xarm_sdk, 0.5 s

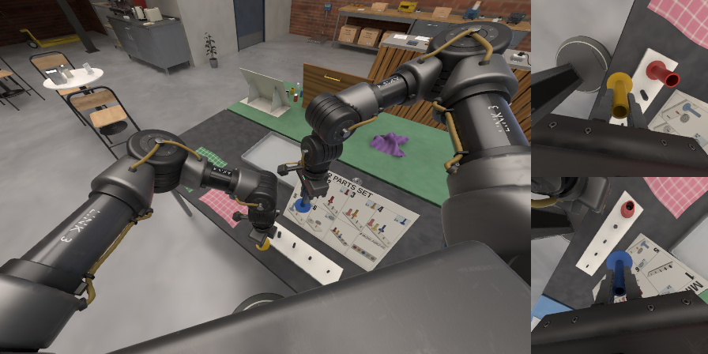R 398 -224 311, 0 0 -100, 100 -1 0, 17. L 359 -71 152, 0 1 -100, 75 -66 0, 23. Base. Head -14 50. Camera 123 -21 797, 62 -16 -77, -25 -97 0
right.set_servo_cartesian([398.3, -224.2, 311.1, -179.9, -0.1, 89.7])
right.set_gripper_position(129)
left.set_servo_cartesian([359.1, -71.1, 151.6, -179.8, -0.2, 48.7])
left.set_gripper_position(179)
base.move(0.0, 0.0, 0.0)
head.move(-14.3, 50.5)

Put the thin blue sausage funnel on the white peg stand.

right.set_servo_cartesian([400.1, -221.9, 310.8, -179.8, 0.0, 89.7])
right.set_gripper_position(77)
left.set_servo_cartesian([360.0, -69.4, 151.4, -179.8, -0.1, 48.7])
left.set_gripper_position(118)
base.move(-30.4, 2.2, -8.7)
